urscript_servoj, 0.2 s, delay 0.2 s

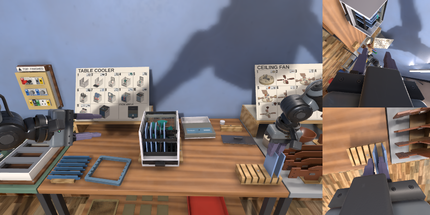R joints -40 41 -27 104 0 -48 83, 127 -321 135, 14 -10 -99, -58 -81 0, 15. L joints 16 54 -45 77 -49 41 114, 404 246 323, 14 -92 -35, 33 -29 90, 44. Torso joints 772. Base. Camera -100 330 608, 76 -48 -44, -55 -83 -3
servoj([-0.6934, 0.7243, -0.4694, 1.8150, 0.0052, -0.8442, 1.4483]) # right
rq_move(215) # right
servoj([0.2763, 0.9462, -0.7788, 1.3451, -0.8617, 0.7144, 1.9903]) # left
rq_move(135) # left
set_torso([0.772])
set_base([0.000, 0.000, 0.0000])

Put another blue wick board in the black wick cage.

servoj([-0.6928, 0.7200, -0.4673, 1.8134, 0.0054, -0.8458, 1.4521]) # right
rq_move(255) # right
set_base([0.000, 0.000, -0.0001])
